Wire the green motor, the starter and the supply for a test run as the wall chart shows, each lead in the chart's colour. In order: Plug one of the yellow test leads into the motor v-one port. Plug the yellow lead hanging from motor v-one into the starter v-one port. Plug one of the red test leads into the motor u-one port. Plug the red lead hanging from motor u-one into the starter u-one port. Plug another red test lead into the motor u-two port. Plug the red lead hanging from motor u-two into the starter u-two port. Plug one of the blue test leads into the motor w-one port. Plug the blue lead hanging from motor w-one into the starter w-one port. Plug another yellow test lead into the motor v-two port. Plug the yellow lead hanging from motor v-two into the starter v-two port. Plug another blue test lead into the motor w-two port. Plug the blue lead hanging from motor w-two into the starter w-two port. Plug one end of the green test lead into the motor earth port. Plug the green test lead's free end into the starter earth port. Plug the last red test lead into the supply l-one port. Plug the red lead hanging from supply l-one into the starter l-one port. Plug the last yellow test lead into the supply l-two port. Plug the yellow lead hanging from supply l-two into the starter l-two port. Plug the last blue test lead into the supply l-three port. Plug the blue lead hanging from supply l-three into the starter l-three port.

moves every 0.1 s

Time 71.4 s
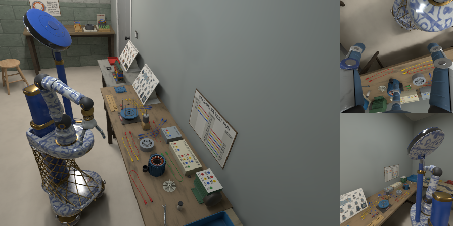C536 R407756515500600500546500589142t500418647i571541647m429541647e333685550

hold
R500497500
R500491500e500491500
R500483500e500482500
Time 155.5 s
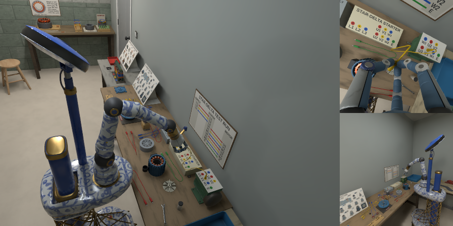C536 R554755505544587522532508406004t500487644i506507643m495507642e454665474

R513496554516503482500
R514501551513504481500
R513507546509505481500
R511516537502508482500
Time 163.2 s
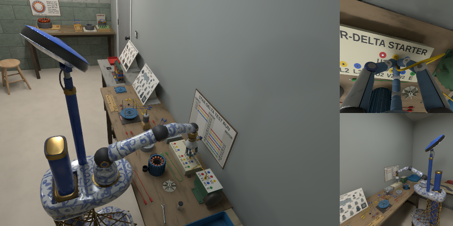C536 R578805539511599498511496401001t500491645i508505645m494504643e514715490

R501512500t500510495i487492492m510494494
Ri486492491m511493493
Rt500511494i485491491m512492493
Rt500512493i484491490m513492492
Rm514491492
R500508500t500508495i488493492m509494494
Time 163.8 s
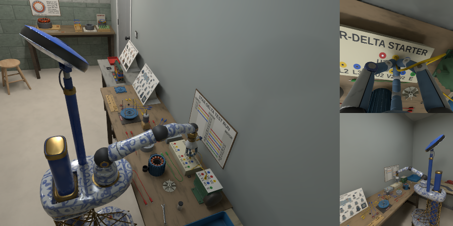C536 R578805539511599498511496401000t500491645i507504645m494504643e514715490

R500501500t500497499i500500498m498500500
R499489500500500500500t500488501i510506501m488506503
R499475499501500499500t500486502i513507502m486508503
R496459496503497498500i512507503m488507503
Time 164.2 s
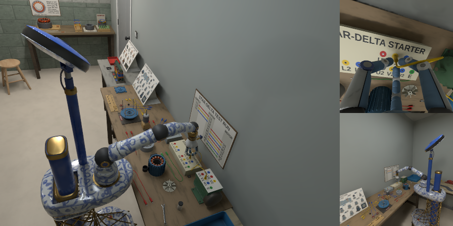C536 R578801539511599498511497401019t500481646i514508645m485508645e513712489

R493451492505493499500t500496501i506503502m494503502
R488452482507484500500m498501500e488466460
R482459473508475502500e489471446
R480467466510469502500i499500500e490479438
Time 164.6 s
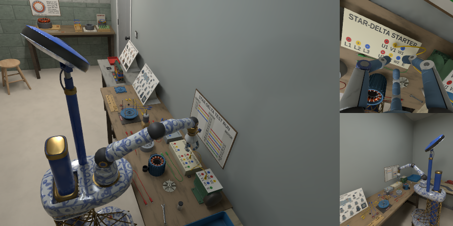C536 R573782532512599509532505405030t500477647i520512647m480511646e508698473

R479472465511467502500e490489435
R479477464511466501500e491498435
R479479463510466500500e491507435
R478483460509466499500
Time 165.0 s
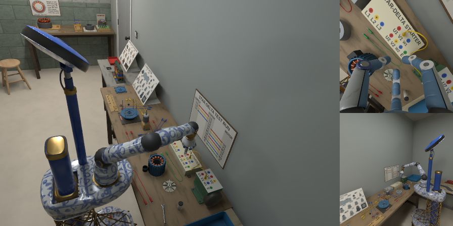C536 R566772520505596526568516428030t500477647i520512647m480511646e503695447

R476487458508466499500
R474493455505465499500
R473498453503465499500
R472503452502465500500
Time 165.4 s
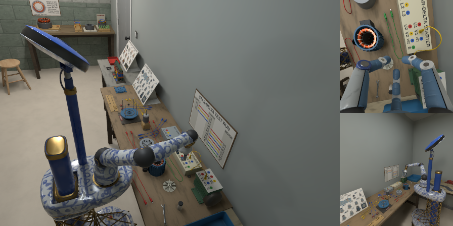C536 R555767502494594534594517470030t500477647i519512647m480511646e496700426

R471505451501465500500
R471506451501465500500e489526464
R471506451502466501500e490534463
R473509451502469501500e489538464
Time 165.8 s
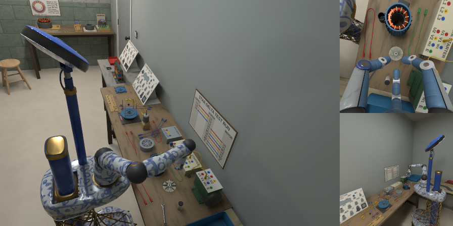C536 R540770479479593529596514525030t500477647i519512647m480511646e490710410

R473512452501472499500e483530468
R472518454498477497500
R472524456496483495500
R473529458493490492500
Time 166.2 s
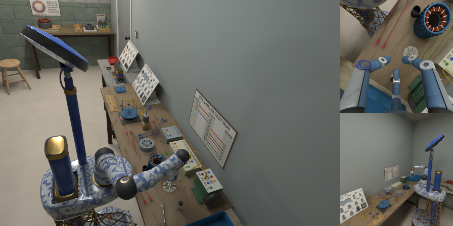C536 R530775462475594522584510553030t500477647i519512647m480511646e480719398

R475532460491495489500
R475534463490497488500
R476534464490498487500
R480528469491499489500
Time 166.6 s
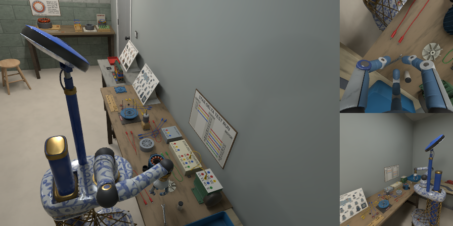C536 R519791443492600506581503558030t500477647i519512647m480511646e461721389

R484521477493500492500
R491512487496500496500
hold
hold
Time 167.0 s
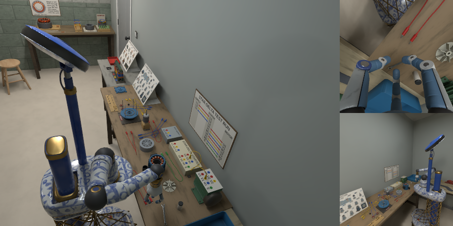C536 R514797437500600500581500558030t500477647i519512647m480511646e452722387

R500500500500500500500
R500500500
hold
B502507500
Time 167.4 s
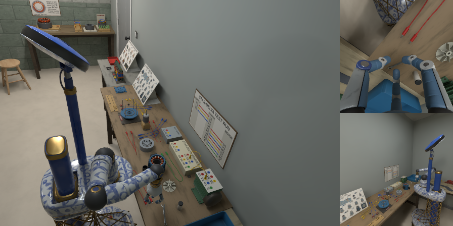C536 R514797437500600500581500558030t500477647i519512647m480511646e452722387

B505520499
B507534499
B508542499
B508540499
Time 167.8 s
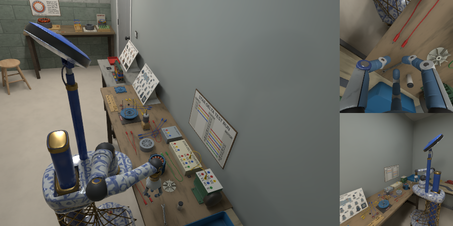C536 R512797449500600500582500558030t500477647i519512647m480511646e449722399

B507530499
B504516499
hold
hold
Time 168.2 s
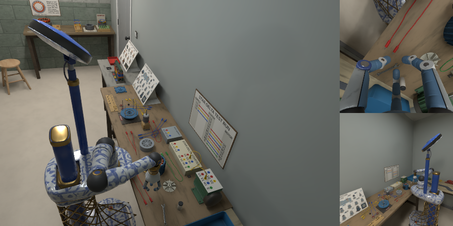C536 R510797457500600500582500558030t500477647i519512647m480511646e448722407

hold
hold
R501519502
R502535504
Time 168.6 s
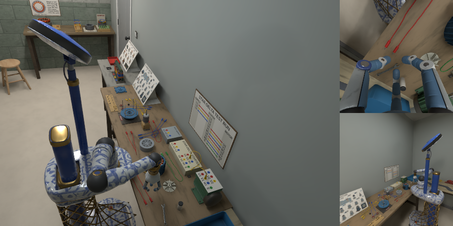C536 R511800457500600500582500557030t500477647i519512647m480511646e449723407

R502528504501499500500
hold
R499501500
hold
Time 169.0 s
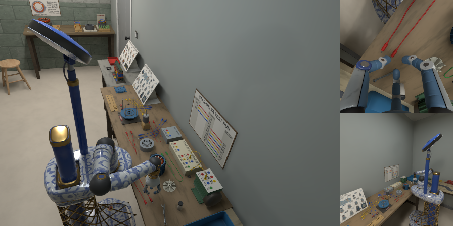C536 R511807458500600500581500558030t500477647i519512647m480511646e451726407

R500502500
R500510500499502500500e503508498
R501520500499503499500
R501525501500503499500
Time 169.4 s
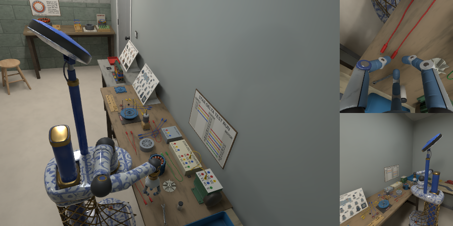C536 R511812458500600500583500556030t500477647i519512647m480511646e452729406

R501526501500503500500
R500525500500502500500
R501524500e505516498
R500520500e503515498
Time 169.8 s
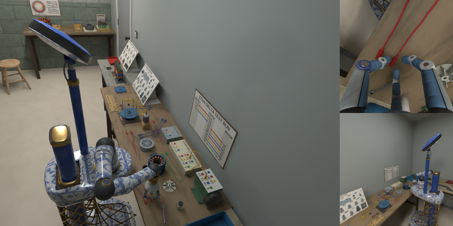C536 R511823458500600500584500554030t500477647i519512647m480511646e455735405

R500515500e501511498
R500511500
R500509499
R500509499
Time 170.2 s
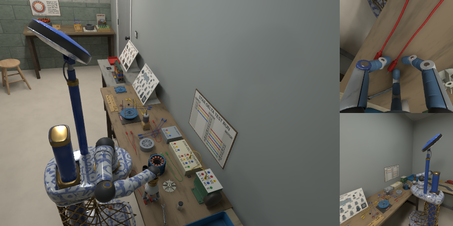C536 R511827458500600500584500554029t500477646i519512646m480512646e456737405

Ri501500501m500500501
Rt500502499i498498499m503498499
Rt500506498i492495497m508495497
R500509499t500512495i486491493m515491493
R500509499t500519491i478487486m523487486
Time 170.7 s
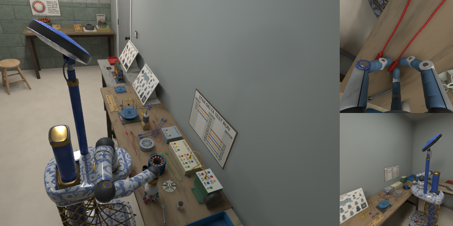C536 R511827458499600499584501554021t500480644i515509644m484509644e456737405

R500508499t500523488i476486482m525486482
R500505500t500520490i481488486
Rm517487486
Rt500518491i483489488m516487487
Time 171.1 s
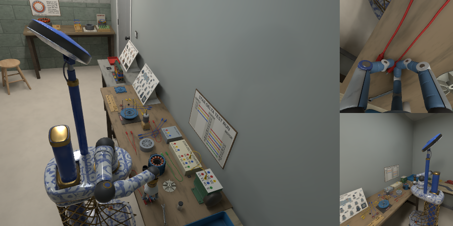C536 R510828457499600499584501554004t500486642i506505639m494506640e455737405

Rt500516492i485490489m515488488
Rt500515493i487490491m513489490
Rt500514494i488491492m512490491
R501504500t500516493i486490490m514489490
R501499500t500519490i482488486m518487486
R501493500t500520489i481487485m519486484
